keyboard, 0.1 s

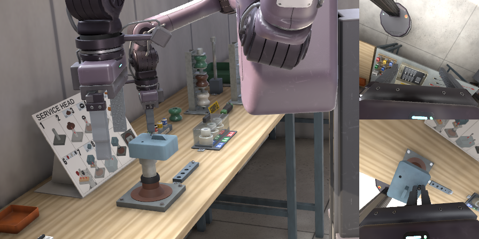R -130 550 1698, 0 100 0, -16 0 99, 9. L -123 283 840, 0 100 0, -9 0 -100, 110. Base. Camera 1590, -2 30 95, 100 8 0

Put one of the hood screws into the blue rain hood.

R> f2 x9
